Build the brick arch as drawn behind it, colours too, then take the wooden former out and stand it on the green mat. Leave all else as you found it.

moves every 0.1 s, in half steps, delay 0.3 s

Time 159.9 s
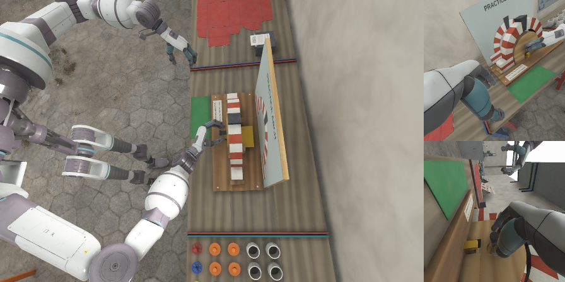C572 R483728331583549527491463592037t521529653i530586655m506587654e415642204 L437703420498598483403502523074t522490653i530395655m505395654e307656479

Rt500505500i500494500m500495500 L539490382503490490500e581598437
Rt500505500i500494500m500495500 L541488384505490489500e587594427
Rt500505500i500499500m500495500 L541490386505490490500e589588419
Rt500500499m500495500 L539492386505490490500e592582414
R498498500m500495500 L541488386505490490500
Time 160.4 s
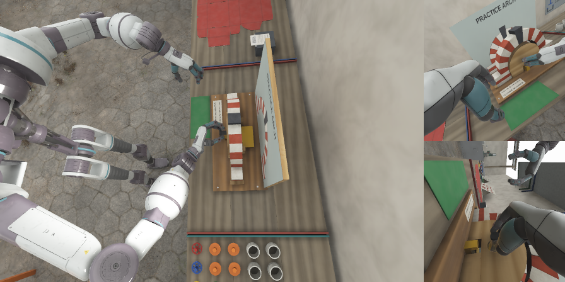C572 R483729331583548527491463592021t522536654i530577655m506579655e415642204 L448700391507599487401509515074t522490653i530395655m505395654e326674469

R494500499t500504499i500496499m500500499 L541492388507490491500
R490496499500498500500t500509499i500494499m500499499 L541488388507490491500
R480498498t501512498i500492498 L539490388507490491500
R472498499500498500500t501513497m500498499 L539490386507490491500
R464498500500498500500i500492497m500497499e497494492 L538492390507490491500
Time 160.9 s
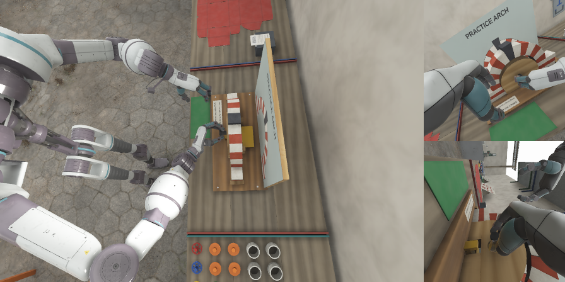C572 R482729331583548527491463592019t521536653i530577655m506575655e415642204 L459697363516599493401516506074t522490653i530395655m505395654e350694446

R458496501500496500500e497492492 L537496399505492492500
R456496499e493494489 L531504423505494494500
R454498499500498500500e489500487 L522510448503496494500
R450498499500498500500e490500485 L511510475
R446498500500496500500e490502485 L503508492
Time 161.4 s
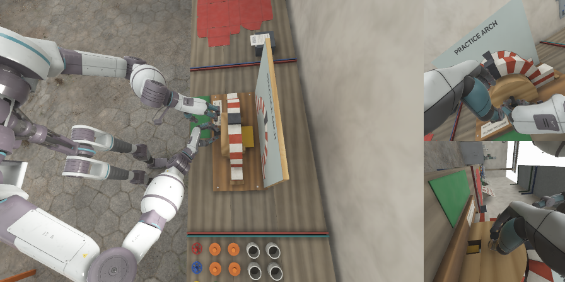C572 R475729331582548529489463592017t521538654i531576655m506574654e414641202 L469696335522597499403522499074t522490653i530395655m505395654e370703420

R446496498e492502485 L500504502500500500500
R450496498500498500500e491500487
R458498497
R470496499500498500500
R482500498 L498500500
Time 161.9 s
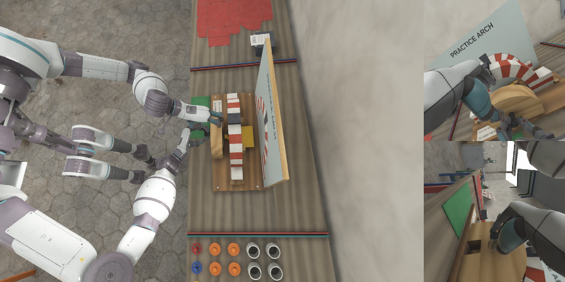C572 R462728331582548531487463592016t521538653i531576655m506574654e411642198 L472698331524597501403524498074t522490653i530395655m505395654e374704413

hold
R498498500
hold
hold
Rt501505499i499496499m500499500 L502508500500502500500t500496500i500503500m500503500
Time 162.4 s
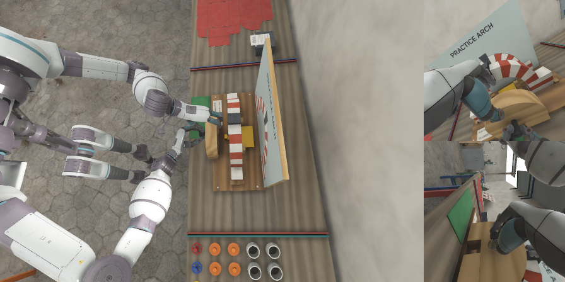C572 R457728331581548532486463592016t521538653i531576655m506574654e410642196 L472697331524597501403524498074t522490653i530395655m505395654e374704413

R500500500498500498500t500499500i500499500m500499500 L502518500t500494500i500504500m500505500
Ri500501500m500501500 L502530500500504502500i500504500m500505500
Rt500499500 L504538500500504502500t500496500i500505500m500505500
Ri500501500m500502500 L504542500t500496500i500505500m500505500
Rt500499500i500501500m500502500 L504544500i500505500m500505500
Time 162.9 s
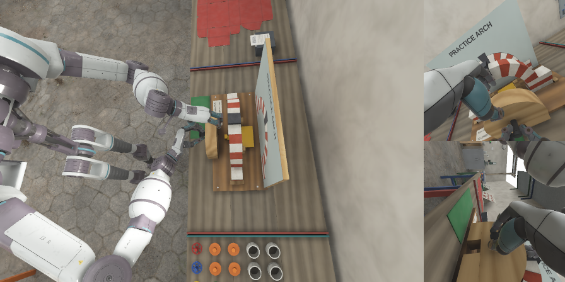C572 R457728331582548532486463592018t521537654i530577655m506574654e410642196 L472700331524597501403524499067t522485653i530398655m505398654e373704413

Rt500496500i500505500m500505500 L502538498t500501500i500505500m500505500
R498500500t500492499i500508499m500510500 L502530498i500506500m500505500
R488498501t500490499i499510499m500512500 L504518500i500506500m500505500
R478496500502500502500t500491500i499509500m500511500 Li500506500m500505500
R466492498t500495500m500507500 L500502500t500499500i500506500m500505500
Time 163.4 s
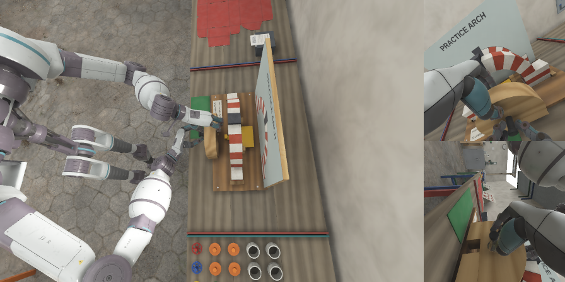C572 R457728331582548532486464592026t521534654i531581655m506578654e410642196 L472710331523597500403523501058t522484653i530406655m505406654e368707414

R458490497 Li500506500m500505500
R460490500e484514482 Lt500497500i500502500m501500500
R470492499e482518482 Lt501482498i500510497m500504498e503496506
R486496500e487514489 Lt502467494i500518494m500508497
R496496502 Lt503457490i500526491m500513496
